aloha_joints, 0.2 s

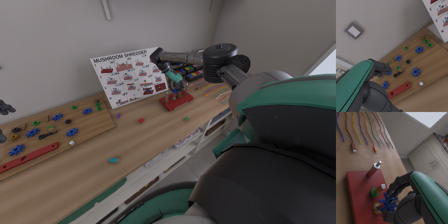R joints 89 40 -104 50 -101 108 -33, 513 -444 107, 0 1 -100, -75 -66 -1, 32, tips 15 21 124, 24 68 125, 6 70 125, -10 41 62, -22 39 56. L joints 53 41 -30 118 44 -104 42, 486 189 279, 0 0 -100, -100 0 0, 96, tips 15 12 123, 21 -106 124, 4 -106 125, -13 -107 122, -28 -104 102. Torso joints 352. Base. Head -37 46. Camera 78 -48 529, 53 -42 -74, -60 -80 2
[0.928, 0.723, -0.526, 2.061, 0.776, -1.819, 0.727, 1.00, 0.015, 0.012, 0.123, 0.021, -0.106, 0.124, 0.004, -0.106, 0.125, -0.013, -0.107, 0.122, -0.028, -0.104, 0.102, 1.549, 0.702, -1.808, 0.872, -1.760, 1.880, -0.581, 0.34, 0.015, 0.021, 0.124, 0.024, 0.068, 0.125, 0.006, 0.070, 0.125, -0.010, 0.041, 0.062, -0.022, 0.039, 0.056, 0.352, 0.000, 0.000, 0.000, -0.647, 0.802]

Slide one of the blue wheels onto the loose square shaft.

[0.929, 0.723, -0.527, 2.060, 0.775, -1.819, 0.726, 1.00, 0.015, 0.012, 0.123, 0.021, -0.106, 0.124, 0.004, -0.106, 0.125, -0.013, -0.107, 0.122, -0.028, -0.104, 0.102, 1.534, 0.696, -1.808, 0.863, -1.760, 1.867, -0.577, 0.18, 0.015, 0.025, 0.124, 0.023, 0.068, 0.125, 0.006, 0.068, 0.125, -0.010, 0.041, 0.062, -0.021, 0.039, 0.056, 0.352, 0.000, 0.000, 0.000, -0.649, 0.800]
